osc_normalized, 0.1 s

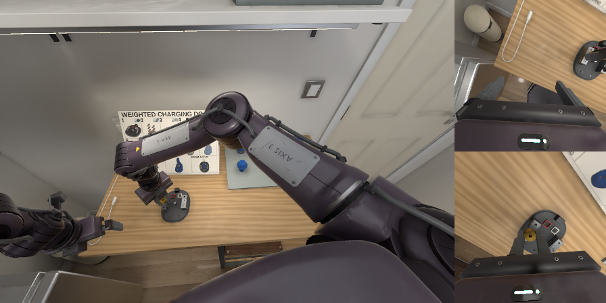R 497 87 61, 1 0 -100, 44 -90 0, 23. L 412 270 135, 24 0 -97, 0 -100 0, 110. Base. Camera 129 -28 673, 61 -27 -75, -40 -92 0

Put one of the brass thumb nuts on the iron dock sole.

[0.002, -0.004, -0.011, 0.000, 0.000, 0.000, 1.00, 0.000, 0.000, 0.000, 0.000, 0.000, 0.000, -1.00, 0.000, 0.000, 0.000]
